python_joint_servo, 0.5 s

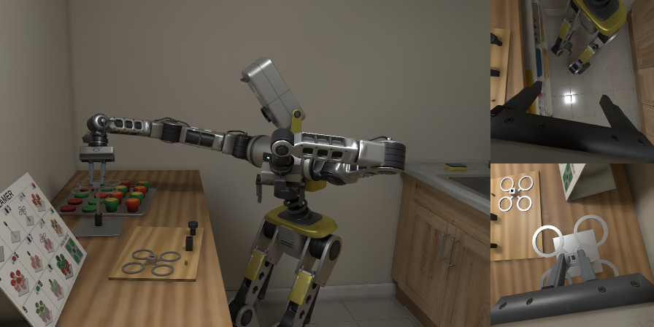R joints 105 46 -98 42 -64 86 -56, 598 -392 173, 25 35 -90, 80 -60 -1, 24. L joints 127 55 -111 108 -42 96 -93, 329 199 205, -35 -24 -91, -58 82 0, 110. Torso joints 364. Base. Camera 1274 923 607, -71 -66 -24, -68 73 4
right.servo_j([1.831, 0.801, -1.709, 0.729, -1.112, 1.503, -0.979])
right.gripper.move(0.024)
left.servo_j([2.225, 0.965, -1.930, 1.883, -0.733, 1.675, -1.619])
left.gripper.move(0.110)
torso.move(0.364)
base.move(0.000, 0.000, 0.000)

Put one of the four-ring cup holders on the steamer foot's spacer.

right.servo_j([1.786, 0.829, -1.707, 0.777, -1.114, 1.452, -0.977])
right.gripper.move(0.000)
left.servo_j([2.225, 0.966, -1.930, 1.884, -0.733, 1.675, -1.619])
